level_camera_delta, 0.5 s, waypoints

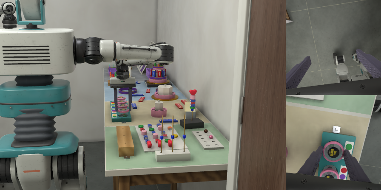R -103 498 1689, 0 100 0, -99 0 -12, 59. L -655 244 1682, 0 100 0, 99 0 12, 128. Base. Camera 556, 0 24 97, 100 0 0

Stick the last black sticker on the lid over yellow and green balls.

R500501500500500500511 B500500500
